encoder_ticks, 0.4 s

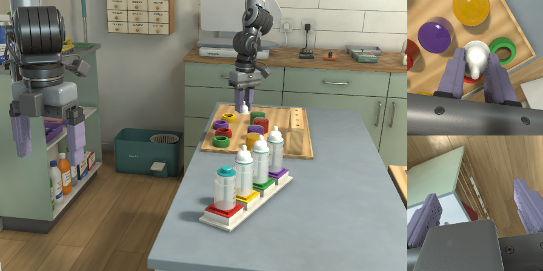R joints 1 1 30 114 0 -116 40, 369 -436 281, 0 0 -100, -94 -35 0, 94. L joints 43 81 -103 116 -35 -28 -87, 201 405 138, 0 0 -100, -31 -95 0, 27. Torso joints 719. Base. Camera 1056 -884 605, -58 74 -35, 78 63 2
2062,2060,2385,3342,2053,733,2501,94,2541,2965,871,3363,1650,1724,1054,27,719,0,0,2048

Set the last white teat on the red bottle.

2064,2061,2386,3343,2053,731,2500,94,2634,2814,883,3389,1474,1668,1270,25,718,0,0,2048
